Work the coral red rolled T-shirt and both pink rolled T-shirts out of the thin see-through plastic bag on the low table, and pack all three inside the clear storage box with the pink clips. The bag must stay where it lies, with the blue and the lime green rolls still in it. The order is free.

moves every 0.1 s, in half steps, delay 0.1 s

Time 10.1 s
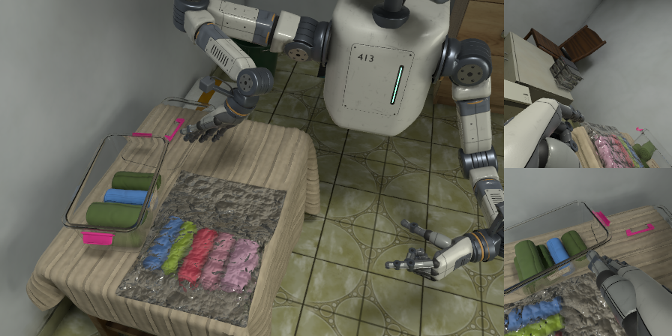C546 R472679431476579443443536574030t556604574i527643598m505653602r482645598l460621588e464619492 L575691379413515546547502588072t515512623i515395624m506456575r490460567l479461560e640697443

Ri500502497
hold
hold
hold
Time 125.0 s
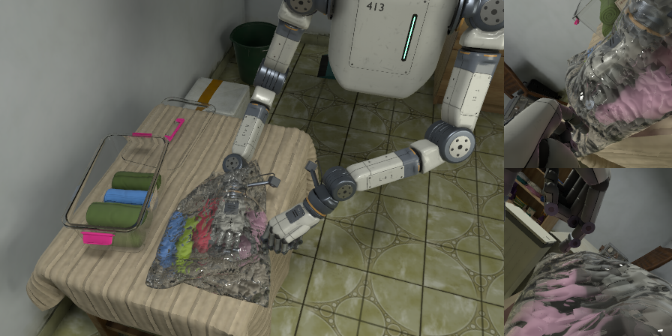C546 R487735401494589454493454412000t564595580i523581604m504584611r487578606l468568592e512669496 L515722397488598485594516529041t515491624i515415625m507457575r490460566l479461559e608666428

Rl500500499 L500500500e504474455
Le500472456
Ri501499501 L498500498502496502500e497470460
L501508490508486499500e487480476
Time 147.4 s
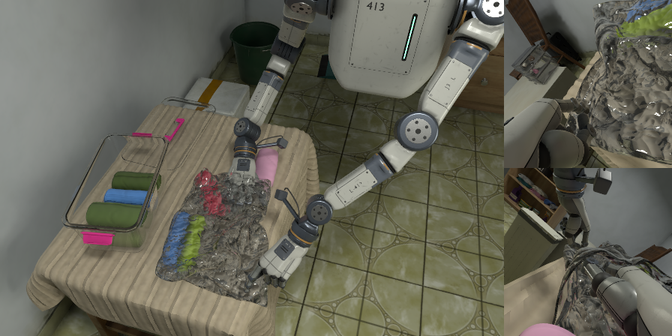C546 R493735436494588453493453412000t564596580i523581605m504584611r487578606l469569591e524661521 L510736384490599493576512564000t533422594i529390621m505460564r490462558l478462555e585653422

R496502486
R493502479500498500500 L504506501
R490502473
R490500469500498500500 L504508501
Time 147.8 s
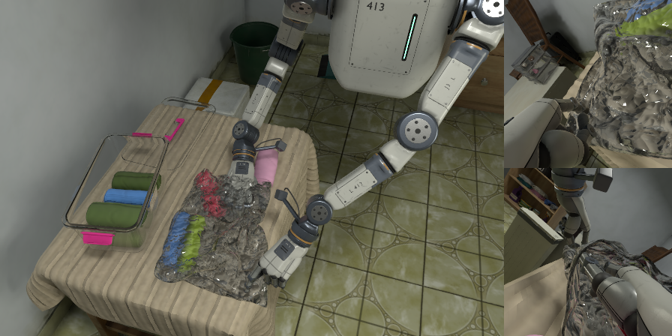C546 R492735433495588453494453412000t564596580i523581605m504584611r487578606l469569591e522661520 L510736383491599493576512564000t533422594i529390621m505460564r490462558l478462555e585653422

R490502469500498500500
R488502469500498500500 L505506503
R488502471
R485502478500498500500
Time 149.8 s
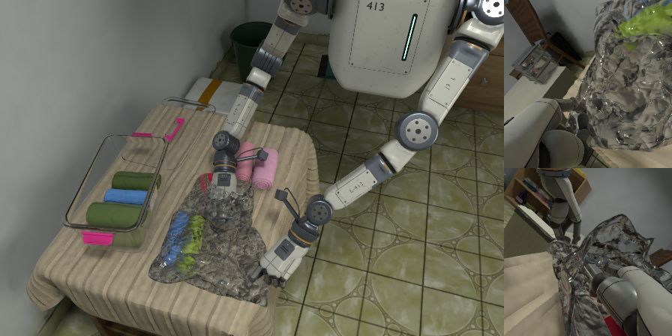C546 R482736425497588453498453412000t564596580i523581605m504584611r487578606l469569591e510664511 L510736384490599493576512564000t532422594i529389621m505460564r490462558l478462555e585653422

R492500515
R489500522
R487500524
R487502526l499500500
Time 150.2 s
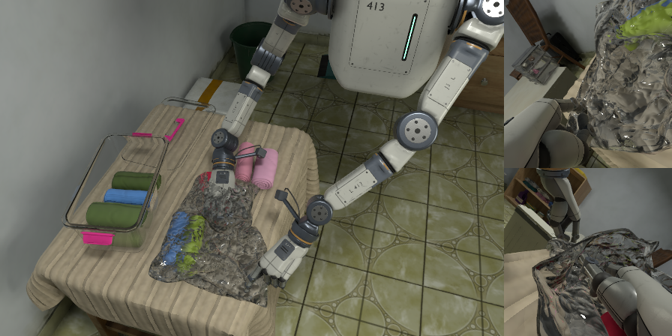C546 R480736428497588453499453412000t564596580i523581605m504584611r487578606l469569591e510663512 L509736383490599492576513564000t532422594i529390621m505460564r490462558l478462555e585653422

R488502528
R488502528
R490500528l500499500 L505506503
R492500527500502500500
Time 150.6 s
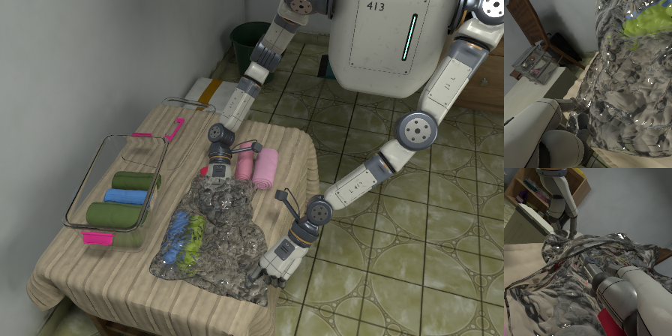C546 R478736433497588453499453412000t564596580i523581605m504584611r487578606l468569591e510662514 L509736383490599492576513564000t532422594i529390621m505460564r490462558l478462555e585653422

R496502527
R496502529500504500500 Li500505502
R496500529l500499499
R497500525
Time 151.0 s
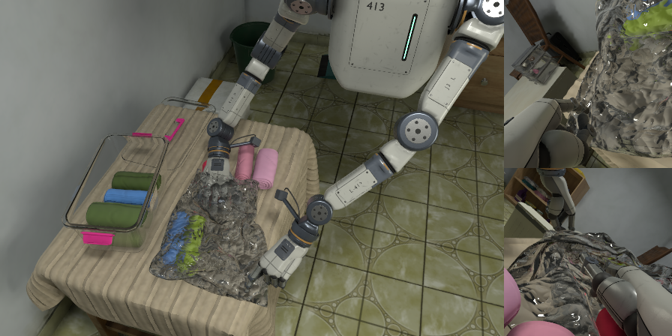C546 R476736440496588453497453412000t564596580i523581605m504584611r487578606l468569591e511661517 L510736383490599492576512564000t532422594i529390621m505460564r490462558l478462555e585653422

R497502519500502500500 L504508501
R498502512
hold
hold
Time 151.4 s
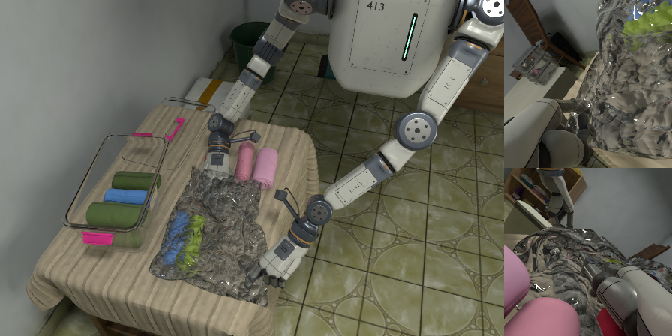C546 R476736444496588453496453412000t564596580i523581605m504584611r487578606l468568591e512660519 L509736383490599492576513564000t532422594i529391622m505460564r490462558l478462555e585653423

R500500500 L506506503i500504501
Rl500500501
hold
hold
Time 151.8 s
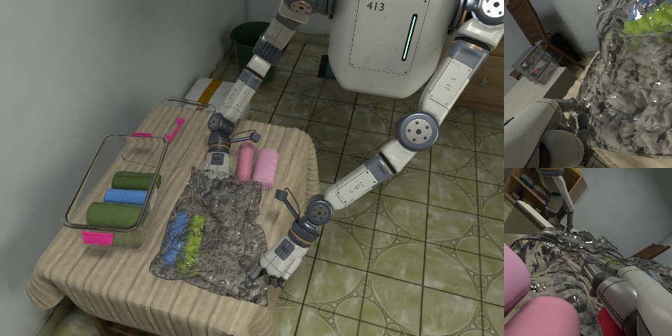C546 R476736444496588453496453412000t564596580i523581605m504584611r487578606l468568591e512660519 L510736384490599492576512564000t532422594i529390621m505460564r490462558l478462555e585653422

L504508501
hold
hold
Rl501500499
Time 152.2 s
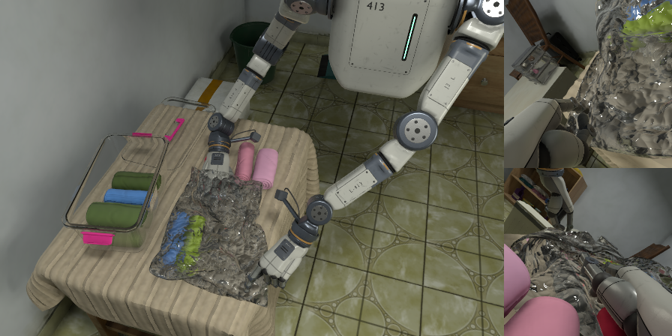C546 R476736444496588453496453412000t564596580i523581605m504584611r487578606l468568592e512660519 L509736383490599492576512564000t532422594i529390621m505460564r490462558l478462555e585653422

Li500505502
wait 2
R501500508
R500500516l499500500
R500500530e513498508
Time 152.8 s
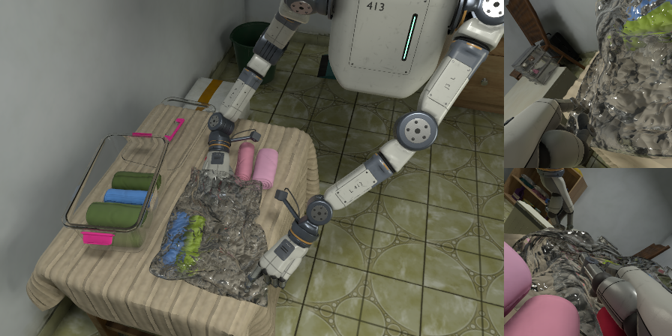C546 R476736445496588453496453412000t564596580i523581605m504584611r487578606l469569591e512660519 L509736383490599492576513564000t532422594i529390621m505460564r490462558l478462555e585653422

R500500540e516496512 Li500505502
R502500546500502500500e512492516
R501500550e509490519
R501500550
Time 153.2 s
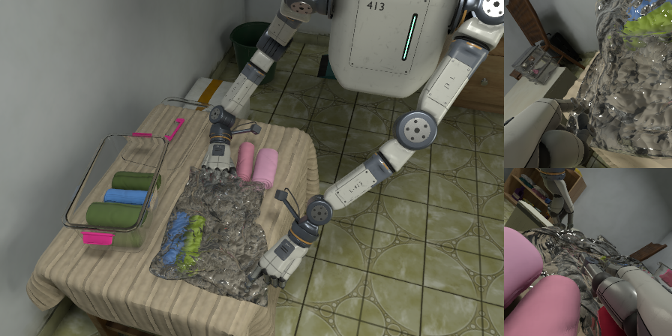C546 R476736454495588453495453412000t564596580i523581605m504584611r487578606l468569591e514658522 L509736383490599492576513564000t532422594i529390621m505460564r490462558l478462555e585653423

R501500550
R501500550
R501500550l500500501
R501500550
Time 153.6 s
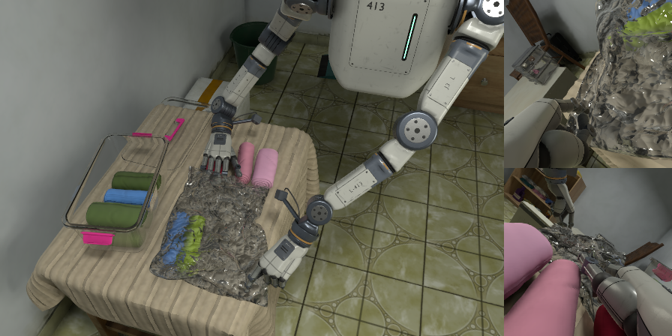C546 R476736465495588453495453412000t564596580i523581605m504584611r487578606l468569591e516656526 L509736383490599492576513564000t532422594i529390621m505460564r490462558l478462555e585653423

R501502550l500499500
R501502548
R500500542
R500500532
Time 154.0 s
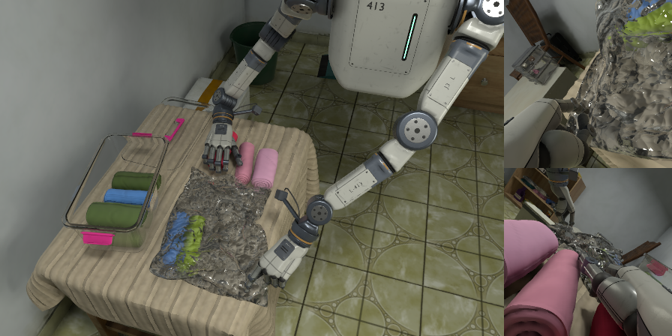C546 R476736475495588453495453412000t564596580i523581605m504584611r487578606l468569591e516654528 L509736383490599492576513564000t532422594i529390621m505460564r490462558l478462555e585653423

R499500522
hold
R500502502
R500502500
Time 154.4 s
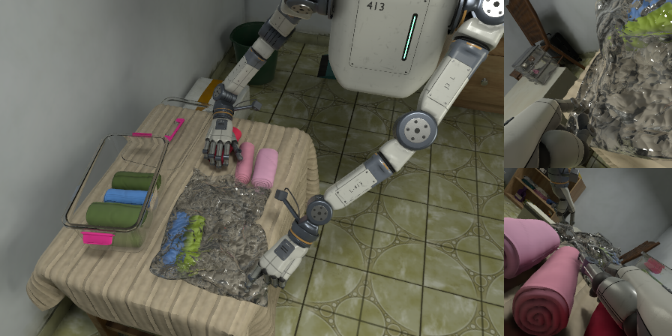C546 R476736479495588453496453412000t564596580i523581605m504584611r487578606l468568591e516653529 L509736383490599492576513564000t532422594i529390621m505460564r490462558l478462555e585653423

hold
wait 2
R500492498 L504498501
R500482498 L504488501i501504502
R499468496 L502472502
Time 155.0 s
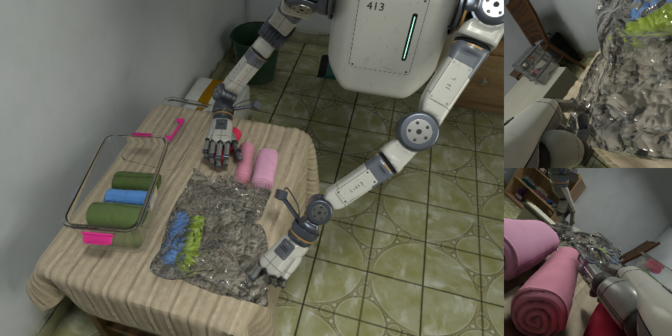C546 R476735479495588453496453412000t564596580i523581605m504584611r487578606l468568591e516653529 L510735384491599493576512564000t532422594i529392622m505460564r490462558l478462555e585653422

R499456494 L502456500
R497454496498496502500 L512446498498500500500i500498499e551494457
R498458500501492504500 L526444496496498503500i499496498
R499466506503484510500 L544442496495494505500
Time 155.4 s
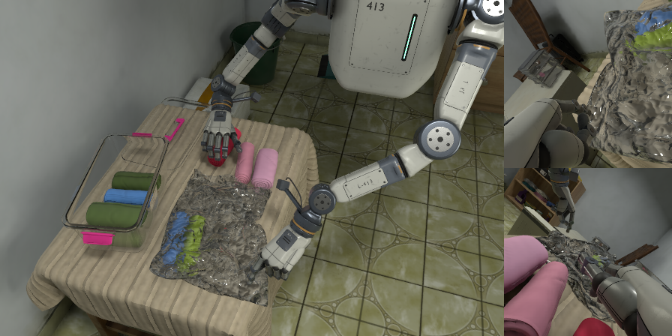C546 R476726479495588453498453412000t564596580i523581605m504584611r487578606l468568591e518647535 L512726384491599492576512564000t532422594i529393623m505460564r490462558l478462555e594653415

R499476510504476514500 L558440496493492507500
R500482514504472516500 L566440497493492507500
R500486514504470516500 L568440497491492507500
R502488516506470517500 L568440495491492509500
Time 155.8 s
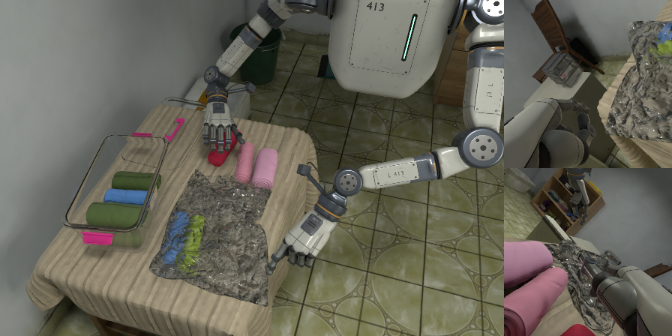C546 R476721481495589455518457412000t564596580i523581605m504584611r487578606l468568591e515642538 L524713383487598486571519567000t532422594i529390621m505460564r490462558l478462555e612653410

R500488516506470517500e487484506 L570442494491492509500e582486493
R500486516506470517500 L570440496491490507500
R500486514506470517500 L568442497491492507500
R502486514506470517500e491484505 L564444497493492507500
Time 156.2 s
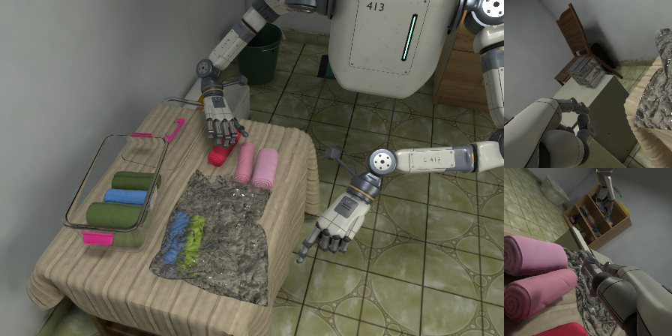C546 R476718484492590458543465417000t564596580i523581605m504584611r487578606l468568591e511638540 L539699382482596478565529570000t532422594i529390621m505460564r490462558l478462555e630651408

R502486516506470517500e499494504 L560448496493492507500
R502486516506470517500e503496504 L546460496495494505500
R502488516506470515500e502498502 L530476498496496503500
R500488514506470515500e504498501 L514488500
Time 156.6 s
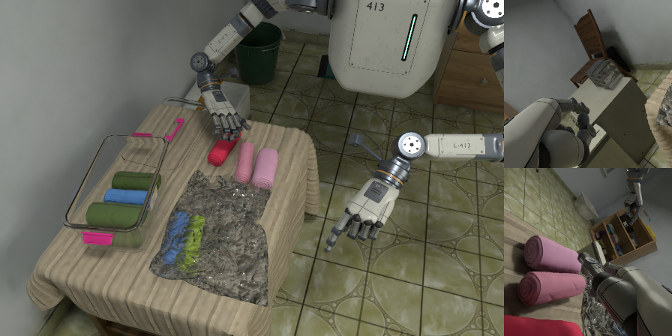C546 R476715488490591460565476428000t564596580i523581605m504584611r487578606l468568591e511636541 L550689381479594473560535572000t532422594i529390621m505460564r490462558l478462555e644647410

R500488514504470518500e505498503
R502486516506470517500e506498503
R502486516506470517500e508500503 L500500498
R500486514506472517500e508502501
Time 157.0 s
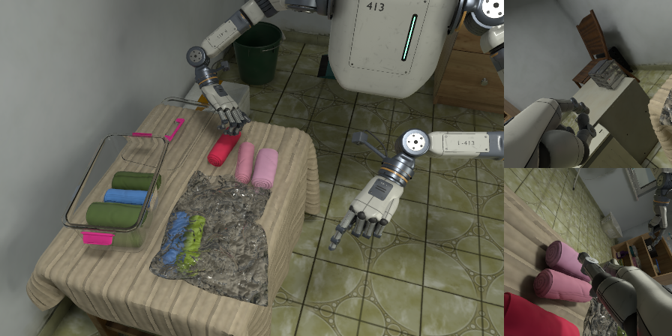C546 R476712491487592462582488443000t564596580i523581605m504584611r487578606l468568591e512635541 L552688381478594472560535572000t532422594i529390621m505460564r490462558l478462555e645646410

R500488514504474516500e510504501
R501492510503480510500e508504499
R501496506503486508500e504506499
hold
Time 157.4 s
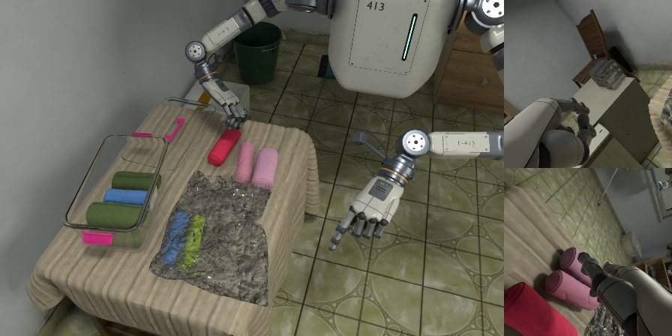C546 R476710494484591462591498458000t564596580i523581605m504584611r487578606l468568591e514636542 L552688381479594472560535572000t532422594i529390621m505460564r490462558l478462555e645646410

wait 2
R500500500
Rt500499500i500500501
Rt508491505i500502507m500501502
Rt512464523i499510516m500506506r500502503l501502503
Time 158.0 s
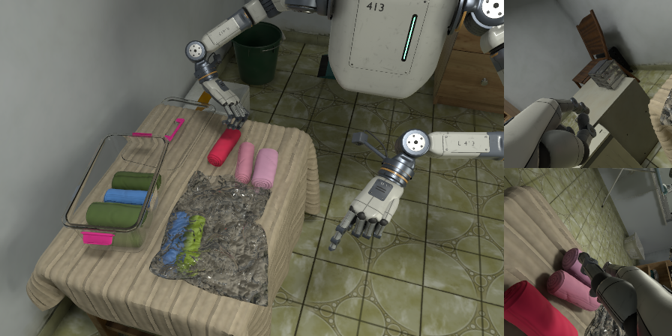C546 R476709494484591462592500460000t564596580i523581605m504584611r487578606l468568591e514636542 L552688381479594472560535572000t532422594i529390621m505460564r490462558l478462555e645646410

Rt496433539i499523516m500512510r501513512l502511511
Rt458414538i499521510m500517511r501522515l503527513
Rt445429521i499512503m500515508r501520510l502531506
Rt454458504i499502501r500514504l502523498
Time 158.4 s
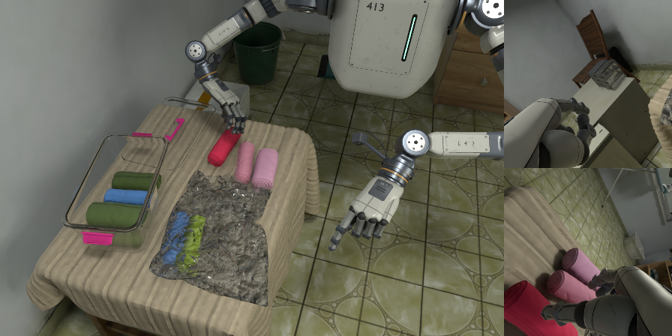C546 R476709494484591462591500460070t550518624i522605623m504601623r487597620l470590605e514636542 L552688381479594472560535572000t532422594i529390621m505460564r490462558l478462555e645646410

Rt482481497r500507501l501508498
Rt494491498l501502499
Rt496496499l501500500
hold
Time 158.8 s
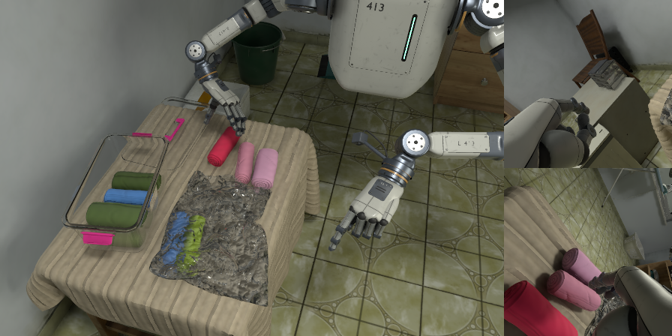C546 R476709494484591462591500460096t519488623i521606624m504606626r487607622l472603603e514636542 L552688381479594472560535572000t532422594i529390621m505460564r490462558l478462555e645646410

Rt497504501i500496501m500495500r500495500l500499501
R500504500t499505501i500494502m500499500e501508496
R500510500500498500500i500492501m500497500l500496502e505516491
R500518500t500506500m500496500r500496500l500497501e507520489
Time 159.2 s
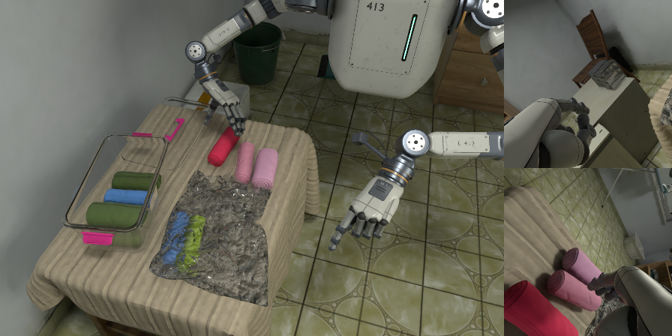C546 R476710494484591462592500460096t515492624i521601626m504604626r487602622l472601604e514637541 L552688381479594472560535572000t532422594i529390621m505460564r490462558l478462555e645646410

R500526500t500506500m500490499r500495500l500494503e502524486
R500530502502498500500t500506500i500497500m500490500l500495502e503530481
R500530502t500506500i500496500m500495500r500495500l500494503e505532479
R500530500500498500500t500506500i500496500m500495500r500495500l500498501e502526482
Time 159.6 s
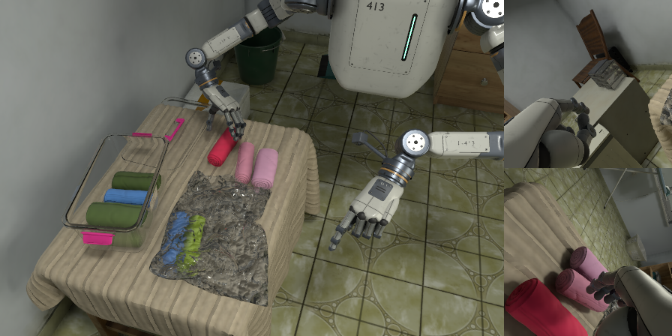C546 R476716494484591463592500461080t515499624i521595626m504594625r487597622l472594607e515642538 L552688381479594472560535572000t532422594i529390621m505460564r490462558l478462555e645646410

R500532500t500504500i500496500r500495500l500498501
R500532500t500504500i500499500m500499500r500496500
R500532500t500509500i500496500m500498500
R500530500t499500500i500499500m500499500
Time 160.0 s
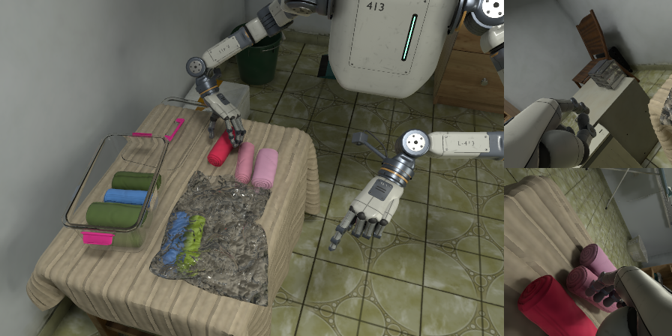C546 R476722494485591462592500462071t515505624i521591626m504591625r488591622l472592608e515647535 L552688381479594472560535572000t532422594i529390621m505460564r490462558l478462555e645646410

R498528500t500497500
R500522500
R500514500t500498500
Ri501501500
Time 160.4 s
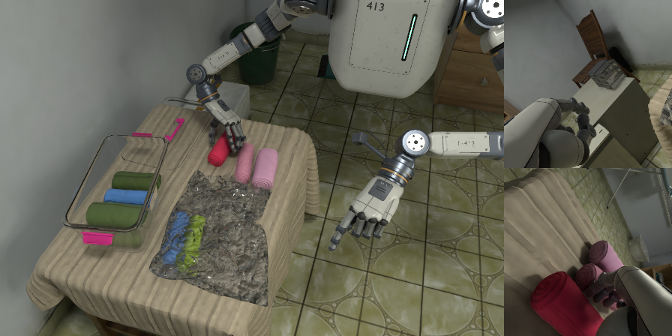C546 R476728494485591462592500462070t515504624i520589626m504589625r488591622l472592608e513649532 L552688381478594472560535572000t532422594i529390621m505460564r490462558l478462555e645646410

R502504500
hold
Rt500512500i500490500m500488500r500488500l500488501
hold
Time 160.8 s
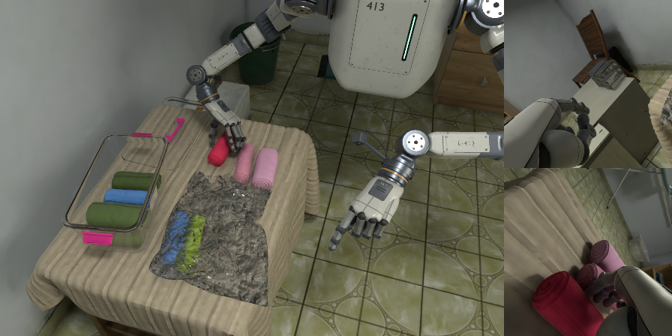C546 R476728494485591462592499462070t515504624i521588626m504589625r488590622l472591609e513649532 L552688381479594472560535572000t532422594i529390621m505460564r490462558l478462555e645646410

Rt500511500i500490500m500488500r500488500l500489500
Rt500509500m500495500r500495500l500497499
Rt500503500i500494500m500495500r500495500l500496500
Rt500503500i500494500m500495500r500496500l500497500
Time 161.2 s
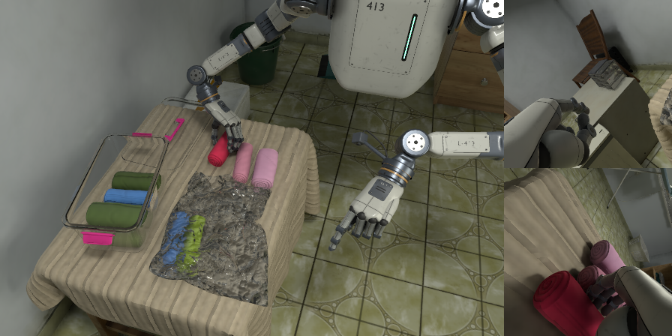C546 R476728494485591462592500462046t515516625i521577626m504576625r488576622l472578609e513649532 L552688381479594472560535572000t532422594i529390621m505460564r490462558l478462555e645646410

Rt500504500m500496500
hold
Rt500506500
Rt500504499i500496499r500495500l500495500
Rt501511498i500492498m500496499r500493500l500493500
Rt501518497i500489498m500494499
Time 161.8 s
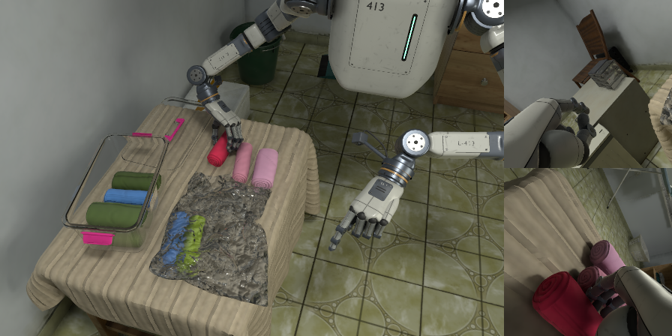C546 R476728494485591462592500462043t515516625i521574626m504574626r488572622l472574609e513649532 L552688381479594472560535572000t532422594i529390621m505460564r490462558l478462555e645646410

Rt501520496i500489498
Ri500490498m500495499r500496499
Rt500513498r500495499l500498500
Rt500508499i500494499
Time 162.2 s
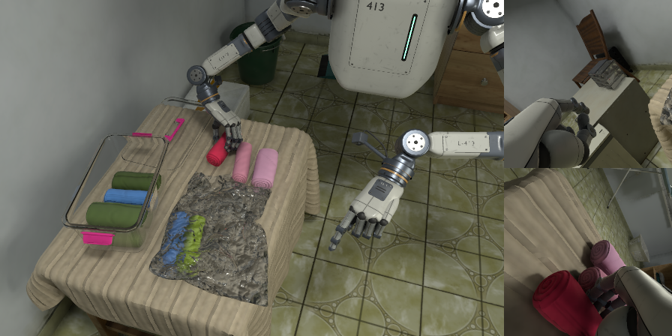C546 R476728494485591462592500462032t516523624i521568625m504570625r487568622l472568609e513649532 L552688381479594472560535572000t532422594i529390621m505460564r490462558l478462555e645646410

Rt500506499i500495499m500497499l500498500
Rt500505499i500496500m500498500r500496500l501498500
Rt499505499i500496500
R500496500t499510499i500494499m500497500
R500490500t500516497i500491498m500496499
R498476500t501521495i500489497m500495498
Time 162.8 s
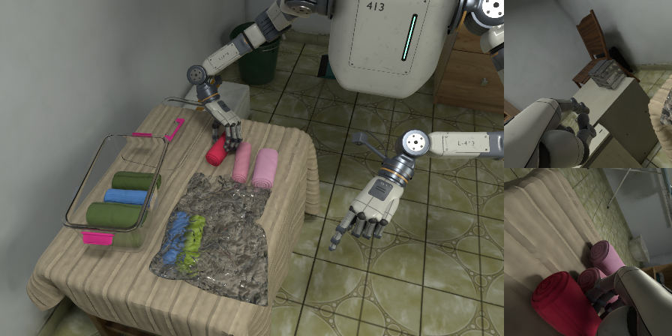C546 R476727494485591462592500462034t516520625i521568626m504569625r487565623l473565609e513649532 L552688381479594472560535572000t532422594i529390621m505460564r490462558l478462555e645646410

R496458499500502500500i500489497m500495498r501496499l500499500
R492442497500506502500t500518496
R487430494500512500500
R481422491500518500500m501495499e522488513
